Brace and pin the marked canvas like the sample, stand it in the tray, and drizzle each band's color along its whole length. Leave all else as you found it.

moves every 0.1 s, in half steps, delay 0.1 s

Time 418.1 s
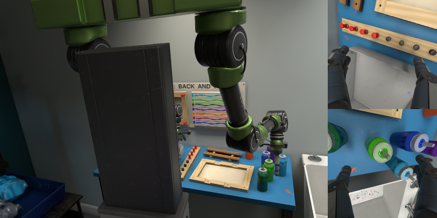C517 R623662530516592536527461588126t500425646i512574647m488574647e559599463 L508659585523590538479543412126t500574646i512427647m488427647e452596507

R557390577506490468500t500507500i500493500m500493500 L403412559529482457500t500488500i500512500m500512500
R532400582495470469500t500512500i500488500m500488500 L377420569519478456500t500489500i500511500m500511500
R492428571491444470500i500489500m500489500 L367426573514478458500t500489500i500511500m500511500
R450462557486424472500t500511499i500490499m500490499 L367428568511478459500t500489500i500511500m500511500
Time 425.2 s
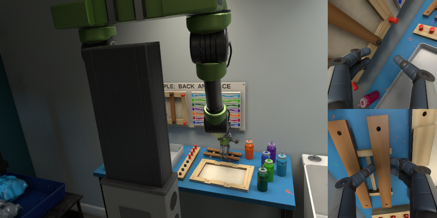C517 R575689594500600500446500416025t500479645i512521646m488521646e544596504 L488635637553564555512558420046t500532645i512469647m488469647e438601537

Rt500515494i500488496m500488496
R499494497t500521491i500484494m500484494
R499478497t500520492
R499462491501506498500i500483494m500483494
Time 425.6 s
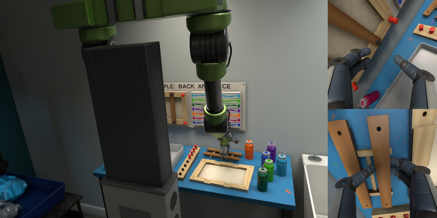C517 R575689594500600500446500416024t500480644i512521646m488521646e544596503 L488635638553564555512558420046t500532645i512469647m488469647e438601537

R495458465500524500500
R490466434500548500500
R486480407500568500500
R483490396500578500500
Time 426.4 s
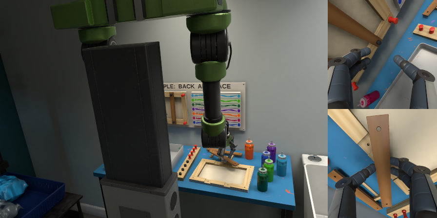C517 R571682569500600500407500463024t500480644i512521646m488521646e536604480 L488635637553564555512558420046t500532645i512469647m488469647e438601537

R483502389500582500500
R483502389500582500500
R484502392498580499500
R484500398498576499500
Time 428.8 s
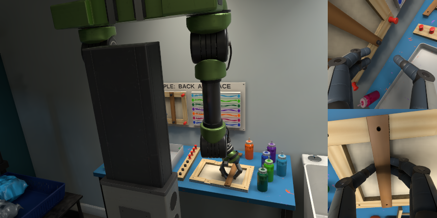C517 R568689540500600500411500546024t500480644i512521646m488521646e533605469 L488635638553564555512558420046t500532645i512469647m488469647e438601537

Rt500509497i500491497m500491497
Rt500499500i500499500m500499500
Rt500498500i500501500m500501500
Rt500498500i500503500m500503500
Rt500497500i500504500m500504500
Rt500494500i500506500m500506500
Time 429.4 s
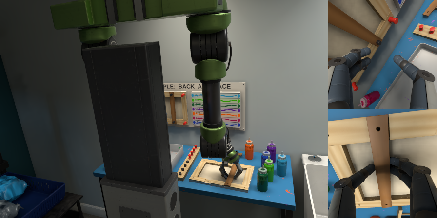C517 R568689540500600500411500546029t500477644i512523646m488523646e533605468 L488635638553564555512558420046t500532645i512469647m488469647e438601537

Rt500494500
Rt500495501i500504500m500504500
hold
Rt500498501
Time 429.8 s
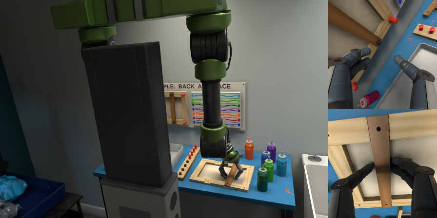C517 R568689540500600500411500546042t500470645i512529646m488529646e533605468 L488635638553564555512558420046t500532645i512469647m488469647e438601537

R501488498
R500470500500498500500
R505456525501482498500
R515454566501456496500
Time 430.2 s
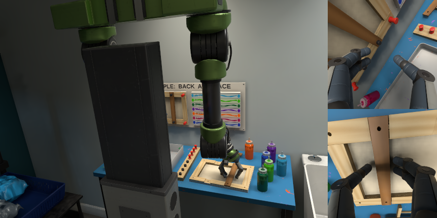C517 R568686541500600500410500544043t500470646i512529646m488529646e533605468 L488635638553564555512558420046t500532645i512469647m488469647e438601537

R524462609501428496500
R531476638501412496500
R533484651502402494500
R534490656502400494500
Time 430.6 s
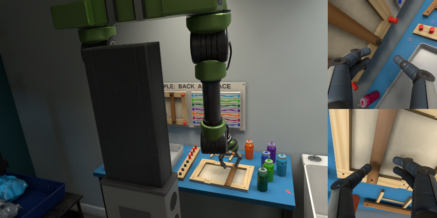C517 R573681561501600501400501500043t500470646i512529646m488529646e536604479 L488635638553564555512558420046t500532645i512469647m488469647e438601537

R534490656502398494500
R534490654504398495500
R535488652504400495500
R536490650506402496500
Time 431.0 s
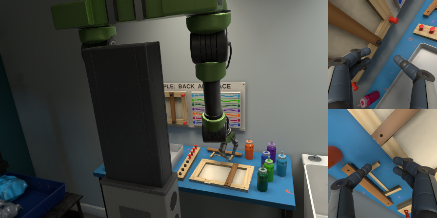C517 R579680587503600502417504444043t500469646i512529646m488529646e541599496 L488635638553564555512558420046t500532645i512469647m488469647e438601537

R530496627506418496500
R522510589505442497500
R512516548503466499500
hold
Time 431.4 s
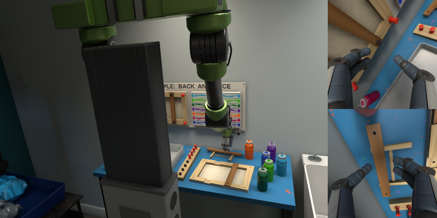C517 R583681606504600505445506417043t500469646i512529646m488529646e547591512 L488635638553564555512558420046t500532645i512469647m488469647e438601537

hold
R499500496502500501500
hold
hold
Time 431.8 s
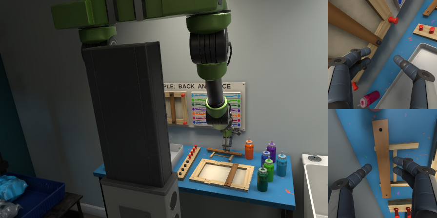C517 R583682606504600506447507416043t500469646i512529646m488529646e548590513 L488635637553564555512558420046t500532645i512469647m488469647e438601537

R501514498
R501528498
R499540497
R499538496t500504500i500496500m500496500
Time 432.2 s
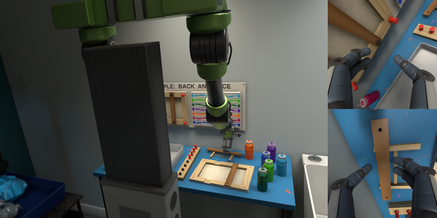C517 R583686606504600506447507416043t500469646i512529646m488529646e549588516 L488635638553564555512558420046t500532645i512469647m488469647e438601537

R497526495t500511500i500489500m500489500
Rt500506498i500496499m500496499
Rt500503500i500498500m500498500
R499498496t500501500i500498500m500498500
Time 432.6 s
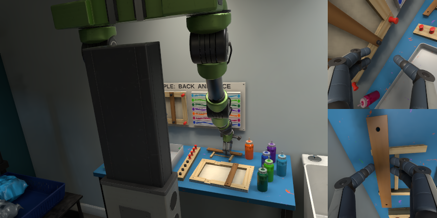C517 R583689606504600506447507416030t500476645i512523646m488523646e550585520 L488635638553564555512558420046t500532645i512469647m488469647e438601537

Rt500509498i500493499m500493499
Rt500517494i500487496m500486496
Rt500521491i500484494m500484494
R499494497
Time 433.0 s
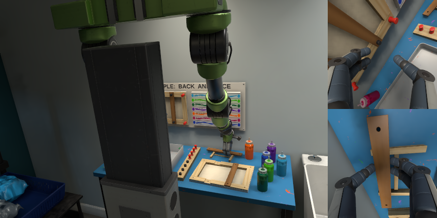C517 R583690606504600506447507416025t500480644i512521646m488521646e550584521 L488635638553564555512558420046t500532645i512469647m488469647e438601537

R499476497500502500500t500519493i500484495m500484495
R494460492500506500500
R476456463500524500500t500518493
R453464432500546500500m500483494
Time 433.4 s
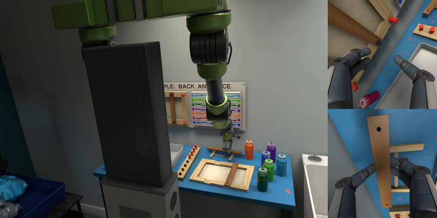C517 R582685605504600505443507418024t500480644i512522646m488521646e547590514 L488635638553564555512558420046t500532645i512469647m488469647e438601537

R435480403500566500500
R426488392501578498500
R424496389501582498500
R422500389501584498500
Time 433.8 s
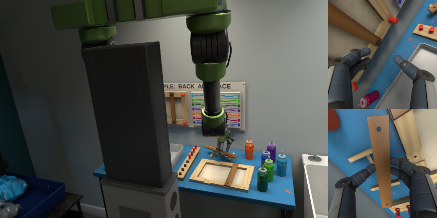C517 R570682588506600504416507447024t500480644i512521646m488521646e538599496 L488635637553564555512558420046t500532645i512469647m488469647e438601537

R424502389500584500500
R422502389500584500500
R422502389498584499500
R423502387498584499500
